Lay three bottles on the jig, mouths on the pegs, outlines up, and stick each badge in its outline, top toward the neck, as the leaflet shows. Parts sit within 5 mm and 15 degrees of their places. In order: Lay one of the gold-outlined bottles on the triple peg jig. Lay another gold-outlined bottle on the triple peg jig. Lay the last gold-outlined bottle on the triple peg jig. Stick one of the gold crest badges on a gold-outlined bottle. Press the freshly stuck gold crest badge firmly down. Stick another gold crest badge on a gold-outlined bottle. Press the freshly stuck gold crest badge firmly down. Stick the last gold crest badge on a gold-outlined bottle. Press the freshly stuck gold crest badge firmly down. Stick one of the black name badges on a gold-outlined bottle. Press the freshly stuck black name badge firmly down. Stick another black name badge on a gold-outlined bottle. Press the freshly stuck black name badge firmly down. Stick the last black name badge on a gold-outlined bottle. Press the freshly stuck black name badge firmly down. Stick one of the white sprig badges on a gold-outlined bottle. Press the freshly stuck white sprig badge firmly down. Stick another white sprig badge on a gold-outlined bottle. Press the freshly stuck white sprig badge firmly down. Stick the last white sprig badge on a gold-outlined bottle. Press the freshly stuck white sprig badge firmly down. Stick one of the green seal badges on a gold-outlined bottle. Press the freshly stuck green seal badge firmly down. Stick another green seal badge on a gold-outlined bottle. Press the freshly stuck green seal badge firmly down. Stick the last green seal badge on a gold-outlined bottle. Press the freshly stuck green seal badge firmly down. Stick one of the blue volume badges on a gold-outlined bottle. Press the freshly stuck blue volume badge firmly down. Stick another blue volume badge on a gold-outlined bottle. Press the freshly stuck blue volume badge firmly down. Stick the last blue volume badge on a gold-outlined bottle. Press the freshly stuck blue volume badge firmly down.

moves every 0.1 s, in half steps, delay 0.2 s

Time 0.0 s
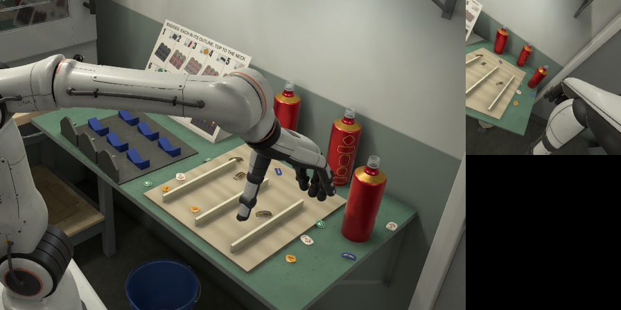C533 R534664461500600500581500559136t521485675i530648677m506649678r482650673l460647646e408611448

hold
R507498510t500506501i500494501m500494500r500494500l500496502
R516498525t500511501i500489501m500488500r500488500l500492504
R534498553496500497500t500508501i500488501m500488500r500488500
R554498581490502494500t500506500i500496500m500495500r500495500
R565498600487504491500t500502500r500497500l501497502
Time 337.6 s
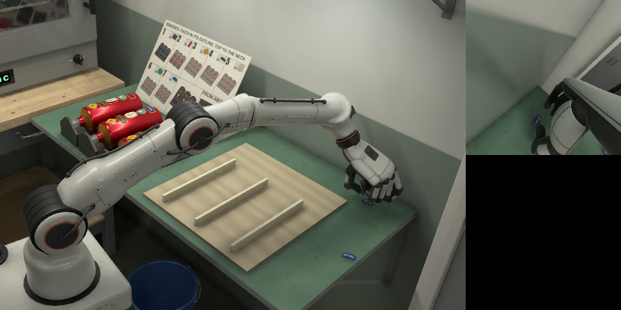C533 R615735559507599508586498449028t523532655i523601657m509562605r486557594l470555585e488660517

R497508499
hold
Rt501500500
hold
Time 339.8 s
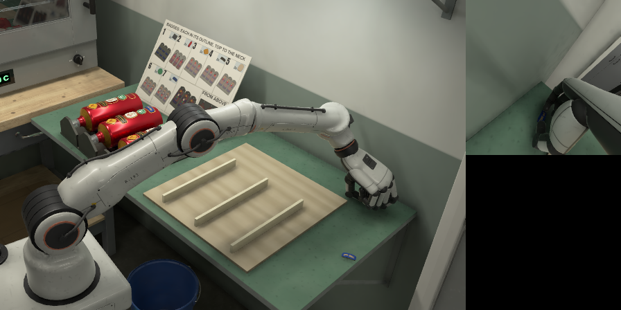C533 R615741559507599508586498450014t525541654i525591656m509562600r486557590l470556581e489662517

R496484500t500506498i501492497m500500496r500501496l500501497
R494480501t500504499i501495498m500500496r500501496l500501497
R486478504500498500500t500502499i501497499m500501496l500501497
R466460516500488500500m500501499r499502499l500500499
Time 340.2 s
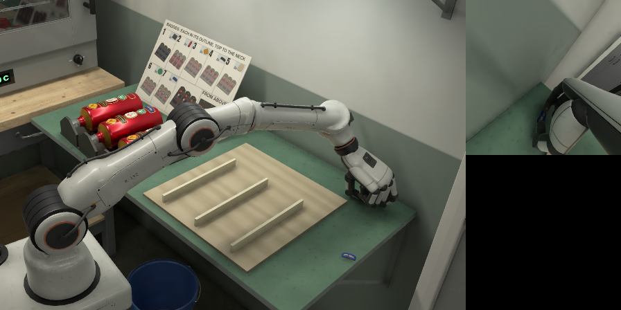C533 R615739559507599508586498450014t524541655i525590657m509562595r486558585l470558576e489661517

R441436530500478500500m500501502r499501501l500499501
R415432545500470500500r500501502l501499502
R397444553498464501500
R388458557499460503500i500498499m500500502r500500502l501500502
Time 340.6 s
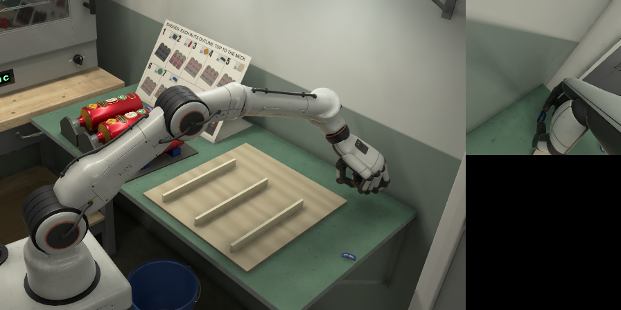C533 R606729564506599509592498460015t524540655i525590657m509563594r486559584l469558575e482650516

R386464558499456503500
R387470560500452504500
R389476559500450504500i500497499
R390480556500448504500r500500499
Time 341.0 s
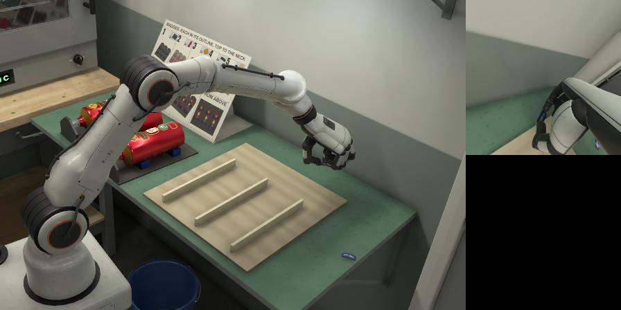C533 R581720577504600509600497491015t524540655i525590657m509563596r486559586l470557578e465632512

R393482555502446504500t500503499
R398484555502444504500l500500499
R403488552500444504500
R407490551500444504500
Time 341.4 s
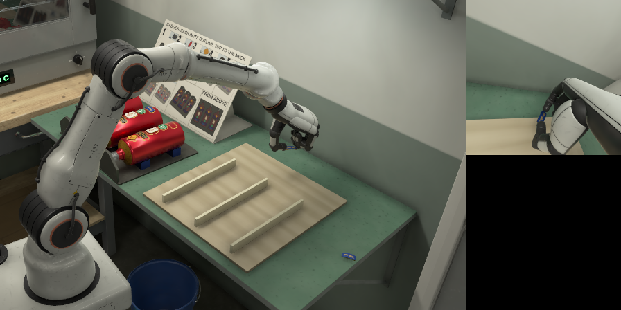C533 R557716590499600508595498530015t524540654i525590657m509563596r486559586l470557578e453622507

R410490549502446504500l501500501
R410490549503446505500r500500501
R412490548501444506500
R410490549501442506500
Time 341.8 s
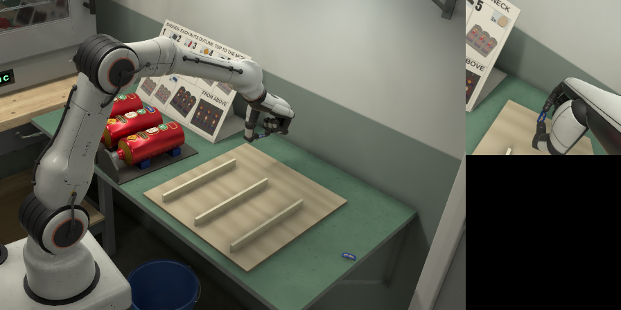C533 R536714601496600505575499567015t524540654i525590657m509563596r486559585l470557577e446619504

R406490553501440506500
R404492554502440504500
R401494553502440504500
R398492555501440506500
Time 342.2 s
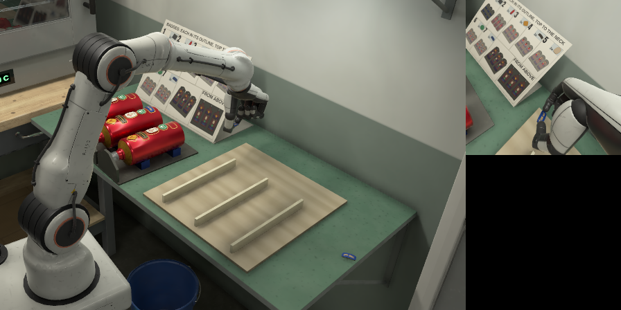C533 R516713612493600501538502592015t524540654i525590657m509563596r486559586l470557578e444619506

R395492558501440506500
R389494561500440504500
R389492561500444504500
R388492562501446506500
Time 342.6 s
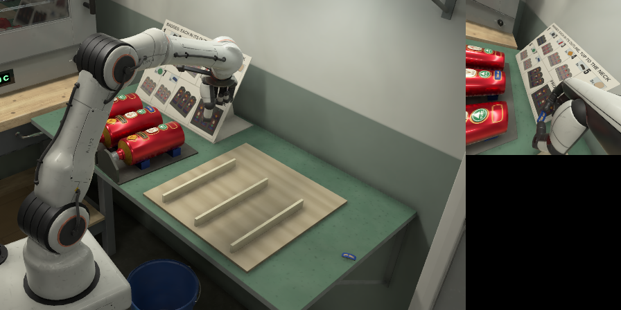C533 R493712625493600496494503600015t524540654i525590657m509563596r486559586l470557578e444621513

R383494562501448506500
R381496563500452504500
R380496563500456504500
R381498563500460504500
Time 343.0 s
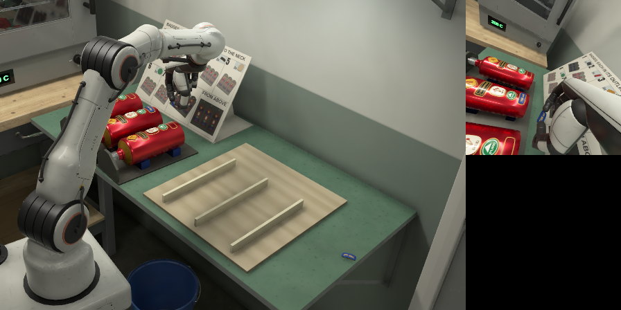C533 R468711638493600492455504589015t524540654i525590657m509563596r486559586l470557578e444627524

R383500562499462503500
R398504555501470502500
R420508542502478504500
R449508524502488504500
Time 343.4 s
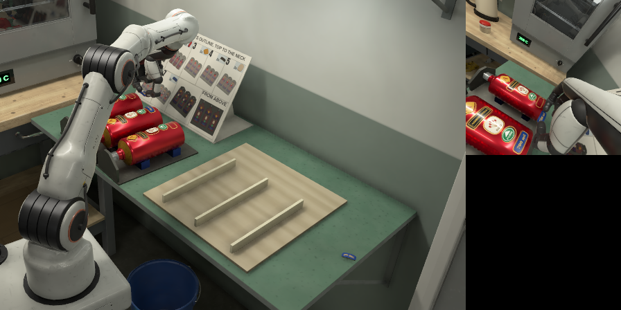C533 R442711652496599489430505571015t524540654i525590657m509563596r486559586l470557578e439637539

R476508511
R493502503
hold
hold
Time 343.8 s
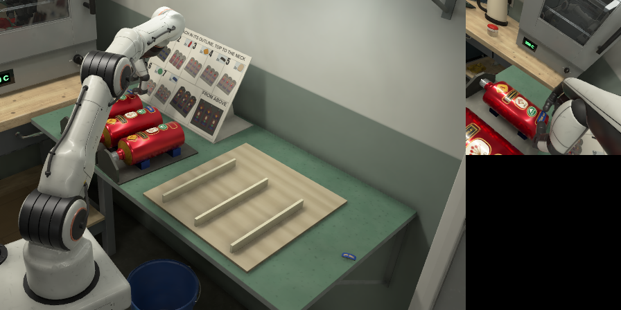C533 R432713657496599489425504565015t524540654i525590657m509563596r486559586l470557578e436644546

R500498496501500502500
hold
hold
hold
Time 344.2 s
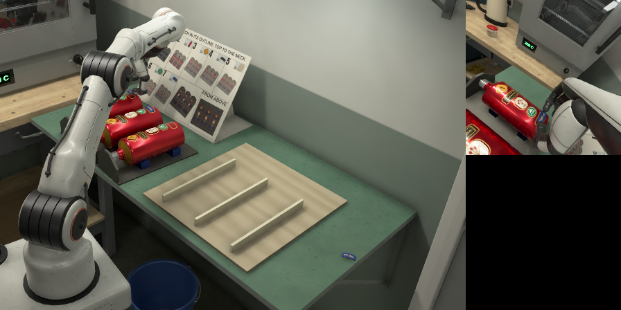C533 R432713657495599489425503566015t524540654i525590657m509563596r486559586l470557578e436644546

hold
hold
R500498496
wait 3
R500504500497500499500
R501512502496498500500t500502500i500498499m500500501
R499514503496498500500t500501500i500499500
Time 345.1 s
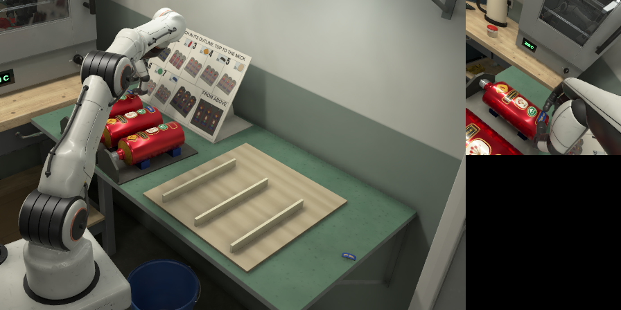C533 R433713657495599489425503566015t524540654i525590657m509563596r486559586l470557578e436644546

R500512500496500502500t500499500i500501500m500500499
R499506498498500501500t500498500i500502500m500500499
Rt500497500i500503500
Rt499495500i499507500m500500503r500499502l500499502
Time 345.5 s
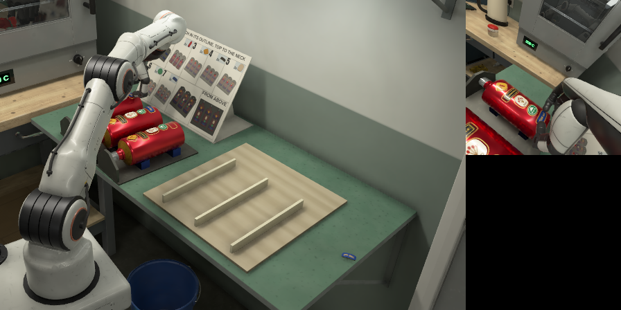C533 R433716658494599486424505565015t524540655i525590657m509563596r486559586l470557578e437648549

R500492496501500497500t499497500m500499506r500498504l500498503
R506476490499500489500t500499500m500499507r500498504l501498504
R516462482498498481500m500500505r500500503l501499503
R530470470497498475500m500500503r500500503l501500503
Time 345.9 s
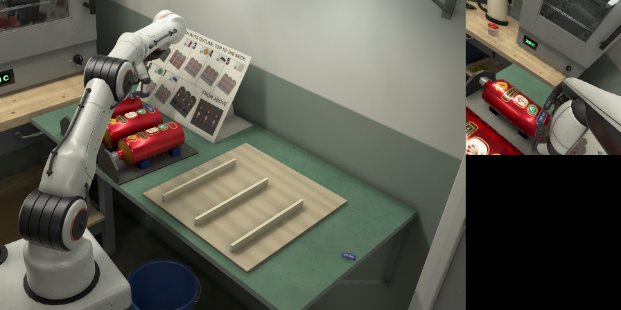C533 R433716658496599486424506565023t523536655i524597657m509562600r486557589l469556580e437648549

R537492465499498474500i500499499m500500502r500500503l500500502
R524502476499498478500
R506506490497498484500l500500501
R498510496498498490500
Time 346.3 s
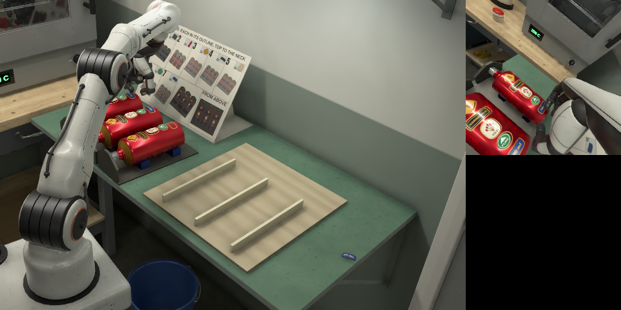C533 R440711652514598485426520564022t524536655i524597656m509562605r486557593l470555584e435642545

R498512496
hold
Ri500501501
R499494498
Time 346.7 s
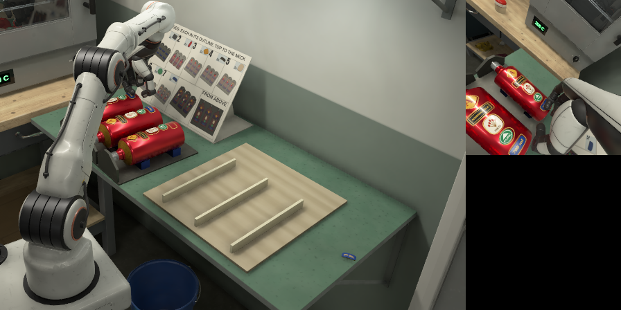C533 R441713652519597484426525563022t524536655i524596656m509562605r486557593l470555585e433641544

R497486499
R493488503
R492496506
R495508503
